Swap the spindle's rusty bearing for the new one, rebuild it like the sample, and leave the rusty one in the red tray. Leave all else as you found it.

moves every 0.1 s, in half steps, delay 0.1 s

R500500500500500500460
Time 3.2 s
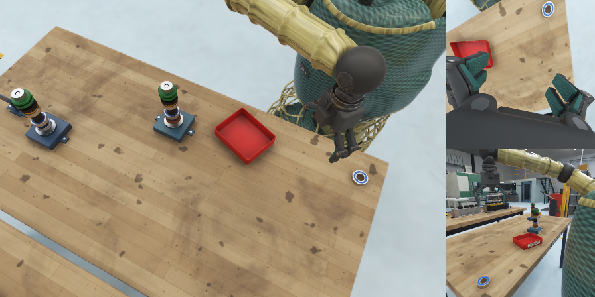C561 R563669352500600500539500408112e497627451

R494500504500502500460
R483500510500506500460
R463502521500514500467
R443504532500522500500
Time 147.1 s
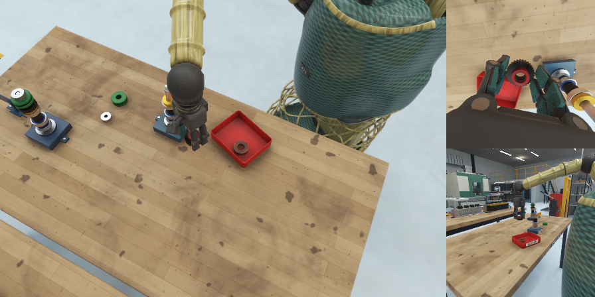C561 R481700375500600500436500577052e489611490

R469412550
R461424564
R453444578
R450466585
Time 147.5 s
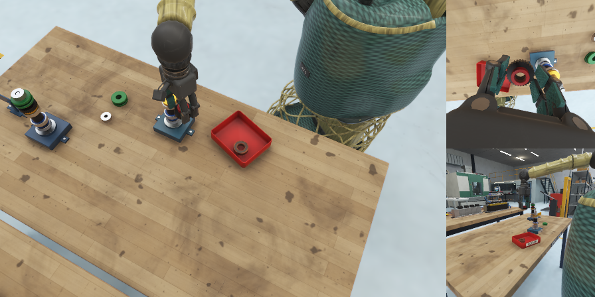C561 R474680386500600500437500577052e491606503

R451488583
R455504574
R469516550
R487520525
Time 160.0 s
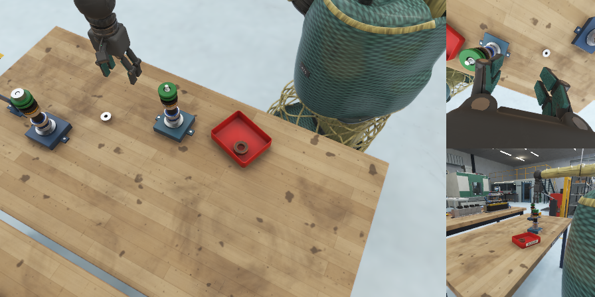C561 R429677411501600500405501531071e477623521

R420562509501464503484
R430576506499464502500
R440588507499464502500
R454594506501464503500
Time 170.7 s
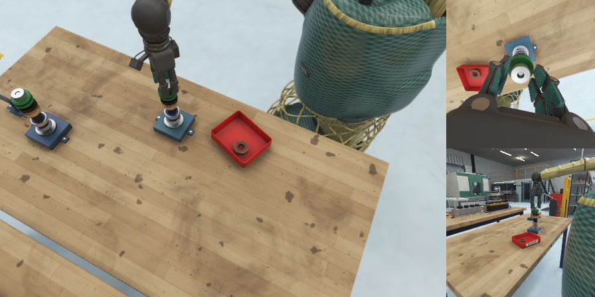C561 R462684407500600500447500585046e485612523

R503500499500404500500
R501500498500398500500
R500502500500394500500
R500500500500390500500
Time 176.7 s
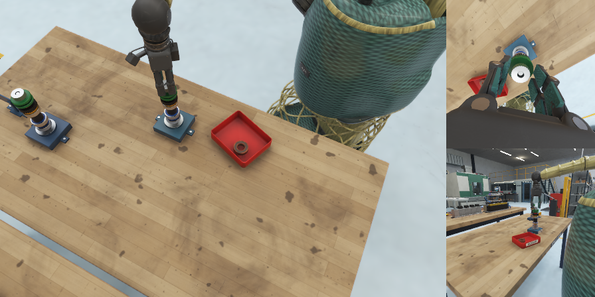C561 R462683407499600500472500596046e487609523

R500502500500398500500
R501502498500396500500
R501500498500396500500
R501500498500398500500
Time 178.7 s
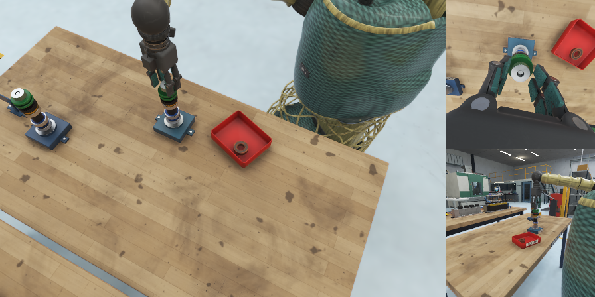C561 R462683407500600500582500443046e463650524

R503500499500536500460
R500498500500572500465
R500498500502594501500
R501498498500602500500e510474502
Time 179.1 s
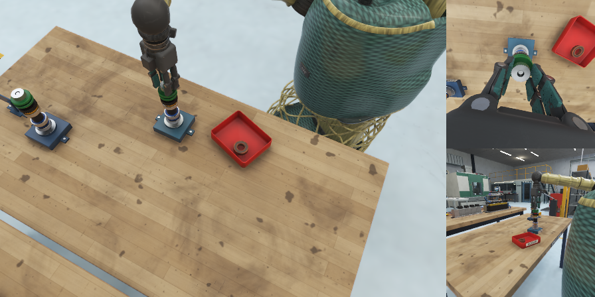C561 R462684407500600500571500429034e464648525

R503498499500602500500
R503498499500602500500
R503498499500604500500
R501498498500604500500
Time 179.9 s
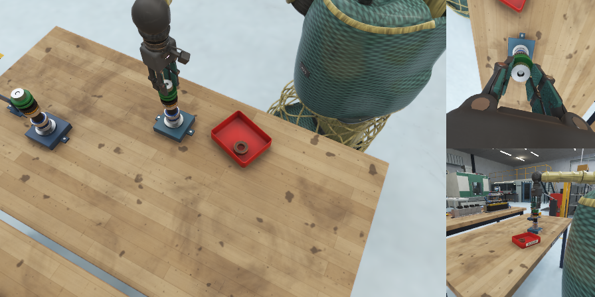C561 R462684407500600500431500428034e471633526

R502498496500602500500
R500498496500602500500e519468495
R500498496500604500500
R500498496500604500500
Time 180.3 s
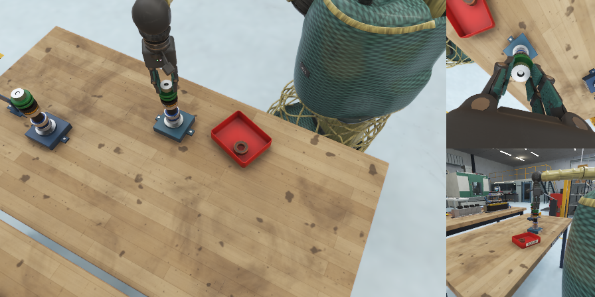C561 R462684407500600500400500497034e475626526

R499498497497604501500
R497498497497602501500
R497498497500602500500
R497498497500604500500
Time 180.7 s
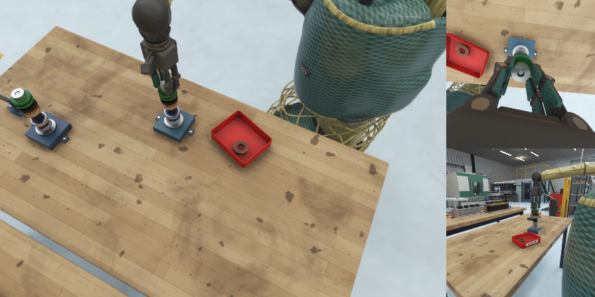C561 R462684407500600500427500568034e481617525

R497498497499604502500
R497498497499604502500
R496498498499604502500
R496498498501602503500
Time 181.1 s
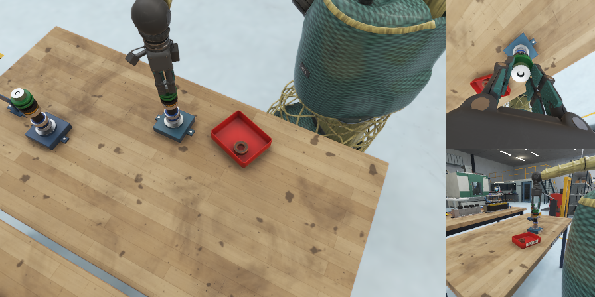C561 R462684407501600500497500600034e489607522

R496498498501602503500
R496498498501604503500
R496498500501600503500
R496498500501582503500
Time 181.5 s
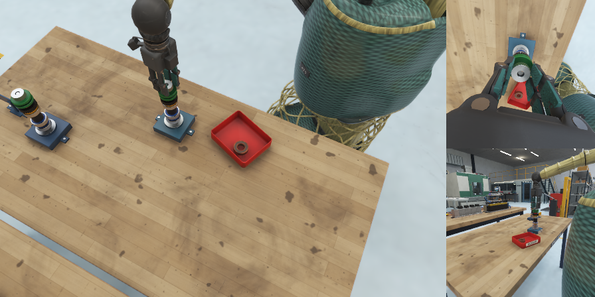C561 R462684407501600500568500574034e499597517

R497498501502560501500
R497498501500532500500
hold
hold
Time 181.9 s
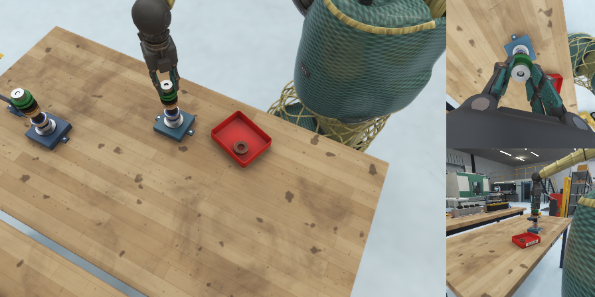C561 R462684407500600500593500536034e506592513

R497498501501478503512
R497498501501452503500
R498498499500422500500
R500502500501400498500
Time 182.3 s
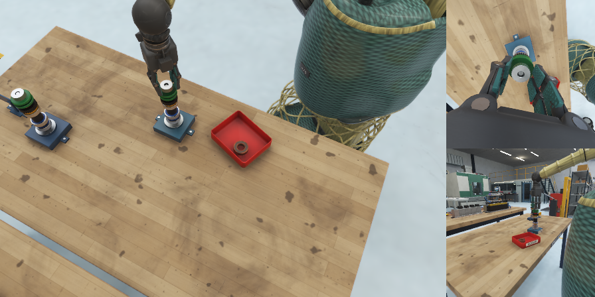C561 R462684407499600500586501550046e504593515

R500502500500390500500
R501500498500390500500
R501500498500390500500
R501500498500390500500
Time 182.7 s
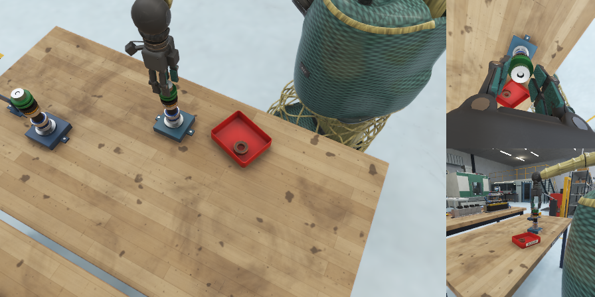C561 R462684407500600500525500597046e492604521

R500500500500390500500
R502500501500390500500
R501502498500390500500
R501502498500390500500
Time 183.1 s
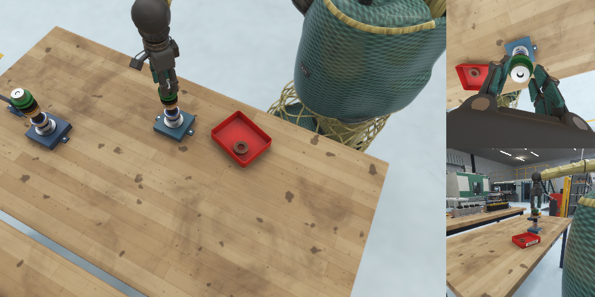C561 R462684407500600500445500584046e483614524

R500500500500390500500
R502500501500390500500
R503500499500392500500
R501500498500394500500
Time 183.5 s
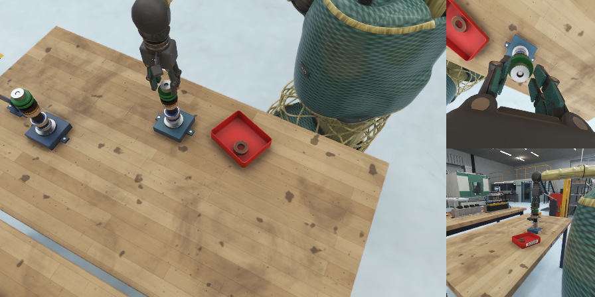C561 R462684407500600500401500516046e476624526

R500500500500396500500
R500500500502396501500
R501500498502394501500
R501500498500394500500
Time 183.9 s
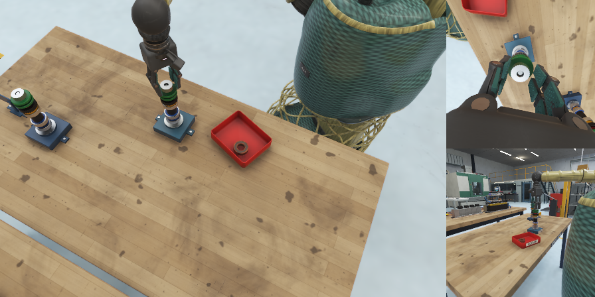C561 R462684407500600500420500441046e471632526

R500500500500396500500
R502500501500396500500e480540496
R501500498500394500500
R501502498500394500500
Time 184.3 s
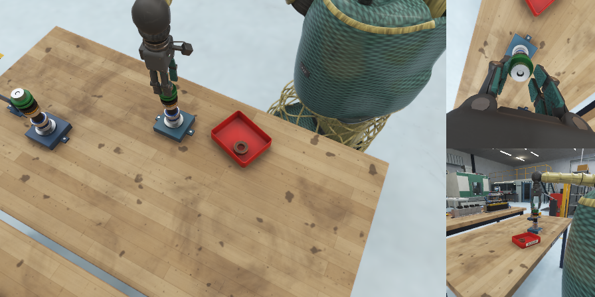C561 R462684407500600500486500401046e467640526

R500500500502396501500
R503500499502396501500
R501500498500404500500
R500500500500426500500
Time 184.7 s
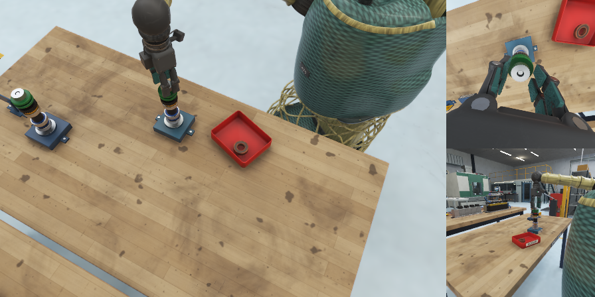C561 R462684407500600500561500421046e464647525

R500500500500462500460
R502500501500508500460
R500500500500552500460e504492502
R500500500500584500490
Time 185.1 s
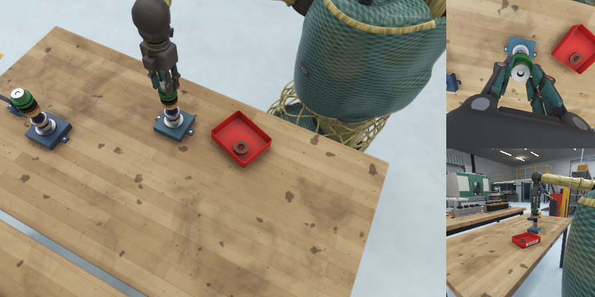C561 R462684407500600500581500442034e463649525

R503500499500600500490
R503500499500604500490
R503500499500604500500
R501500498500606500500
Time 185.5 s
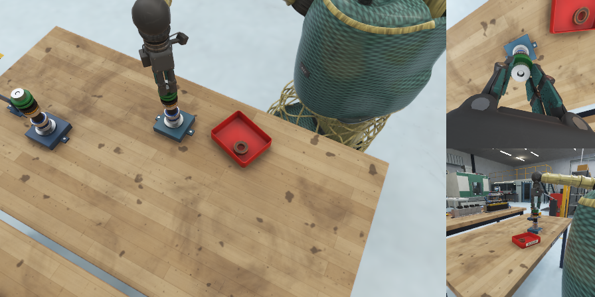C561 R462684407499600500525500403034e466644525

R501500498500606500500
R501500498500606500500e514470502
R501500498500604500500
R502500496500604500500
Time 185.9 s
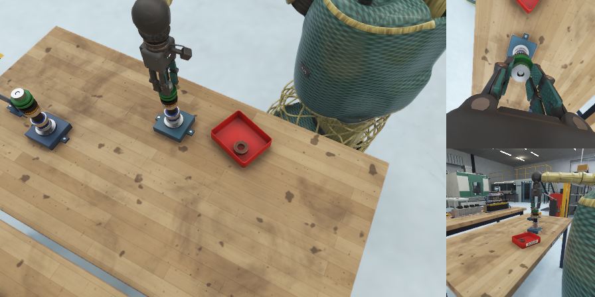C561 R462684407500600500448500415034e469636526

R502500496500606500500
R502500496500606500500
R499500497499604502500
R499500497499606502500
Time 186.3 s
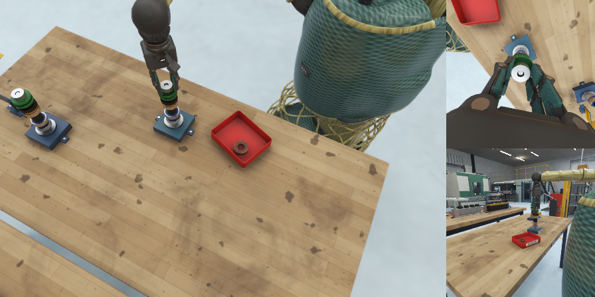C561 R462684407500600500403500477034e473628526

R499500497500610500500
R499500497499610502500
R499500497499610502500e529458493
R499500497500612500500
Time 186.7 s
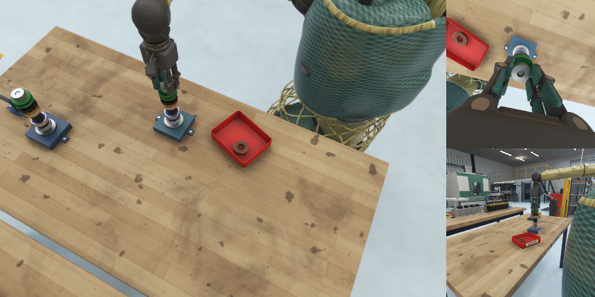C561 R462684407500600500416500555034e479619525

R497500497500610500500
R497500497499610502500
R496500498501610503500
R496500498502610501500
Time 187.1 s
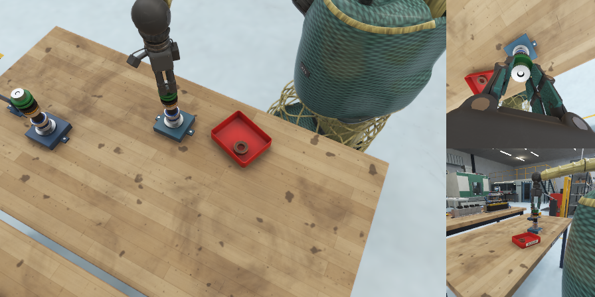C561 R462684407501600500485500599034e487610523

R496500498502612501500
R496498498501612503500
R498498499501608503500
R498498499502590501500
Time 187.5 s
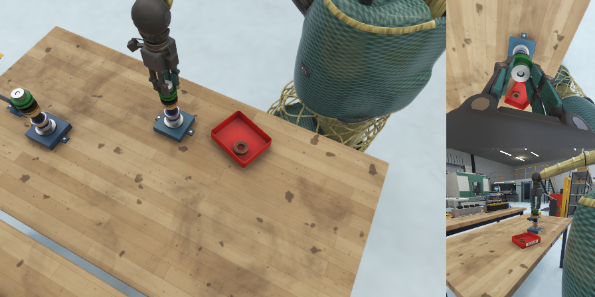C561 R462684407501600500563500577034e497599518

R497498501502568501500
R497498501502538501500
R497498501502514501500
hold
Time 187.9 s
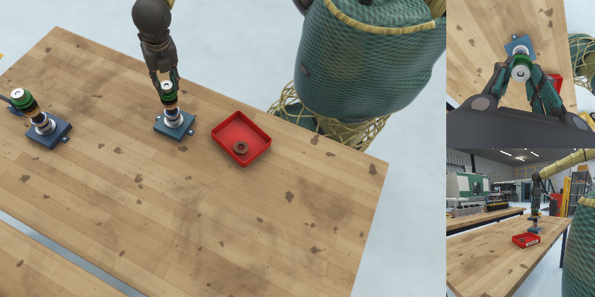C561 R462684407500600500593500536034e505593514

hold
R498498499502476501512
R498498499502450501500
R497500501500422500500
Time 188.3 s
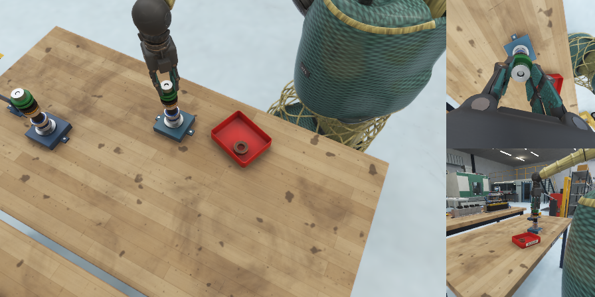C561 R462684407500600500591500541035e504593514

R500500500500400500500
R500502500500392500500
R501500498500390500500
R501500498500390500500
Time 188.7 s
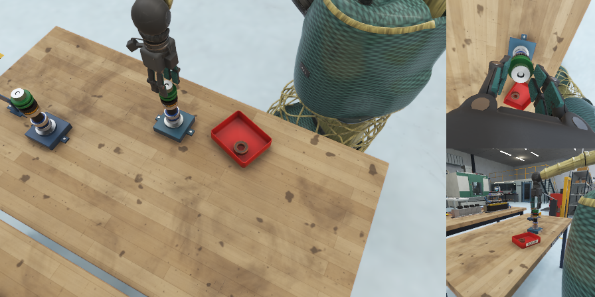C561 R462684407500600500545500589046e494602520

R503500499500390500500
R502500501500390500500
R500500500500390500500
R501502498500390500500
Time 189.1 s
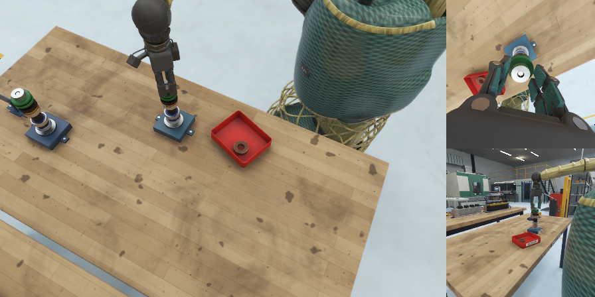C561 R462684407500600500464500593046e484612524

R501502498500390500500
R500500500500390500500
R500500500500390500500
R501500498500392500500
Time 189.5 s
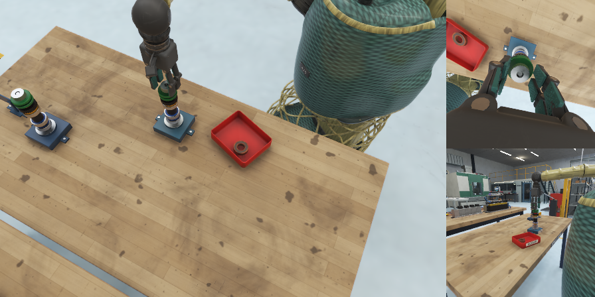C561 R462684407500600500407500536046e477622526

R503500499502396501500
R502500501502396501500
R501500498501394498500
R501500498501394498500e477544499
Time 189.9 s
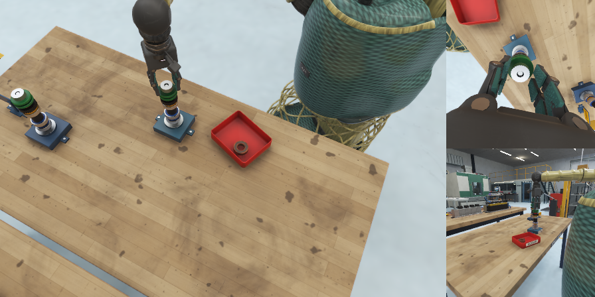C561 R462684407499600500409499458046e472631526

R501502498500396500500
R500500500500396500500
R500498500500396500500
R500500500500396500500
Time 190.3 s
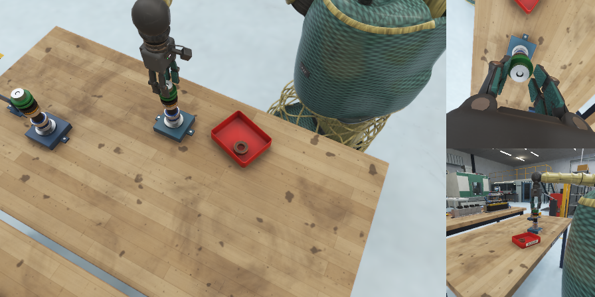C561 R462684407500600500467500406046e468639526

R503502499500396500500
R503500499500394500500
R501500498500394500500
R500500500500406500500e487532494
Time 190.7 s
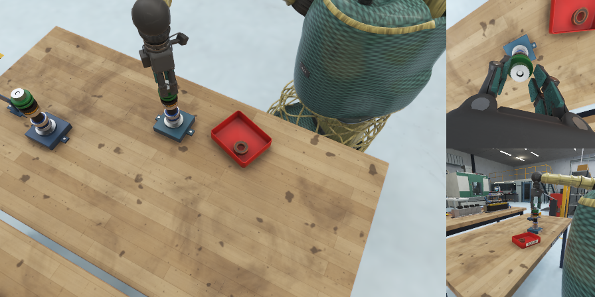C561 R462684407500600500544500410046e465646525

R500500500500426500500
R500500500500462500460
R501500498499508502460
R501500498501550503460
